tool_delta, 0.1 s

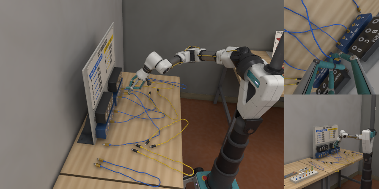R -54 885 1163, -50 87 -1, -87 -50 0, 24, tips 0 41 169, 7 1 198, -7 2 198. Base. Camera 1052, 2 61 79, 100 -3 0

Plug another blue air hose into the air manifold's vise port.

R427490499499500498520t500500500i472495488m529499488 B500500500
